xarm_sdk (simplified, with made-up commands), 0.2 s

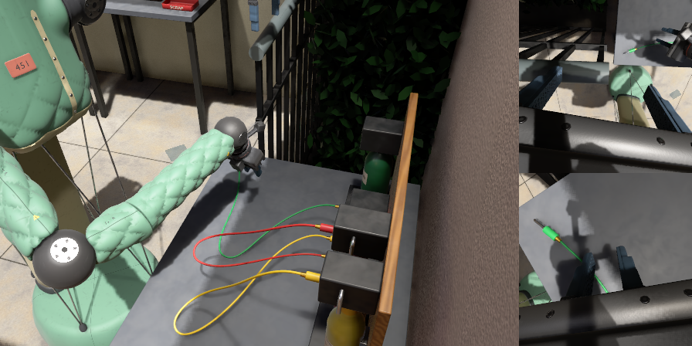R 643 237 91, 4 42 -91, 100 -9 0, 30. L 580 452 463, 0 0 -100, 0 -100 0, 110. Base. Camera 1189 -658 993, -38 65 -66, 88 48 -3
right.set_servo_cartesian([643.1, 237.2, 91.0, 179.7, -24.9, 84.8])
right.set_gripper_position(233)
left.set_servo_cartesian([580.3, 451.7, 462.6, 180.0, 0.0, 0.1])
left.set_gripper_position(850)
base.move(0.0, 0.0, 0.0)

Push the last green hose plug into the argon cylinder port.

right.set_servo_cartesian([592.2, 266.5, 80.3, 180.4, -24.8, 98.0])
left.set_servo_cartesian([580.5, 452.2, 462.5, 180.0, 0.0, 0.1])
base.move(0.1, 0.1, 0.0)
